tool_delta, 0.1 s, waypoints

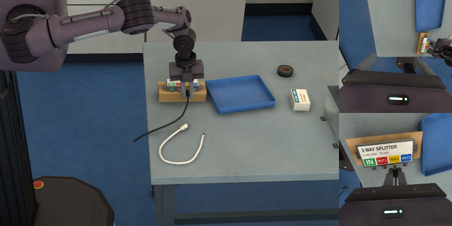R 94 1108 1550, 9 100 -2, 99 -9 6, 12. L 101 828 1818, 0 100 0, -2 0 -100, 110. Camera 1160, 2 61 79, 100 -3 0

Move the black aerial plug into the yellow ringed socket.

R515498499500503498488 L500499501500500500500
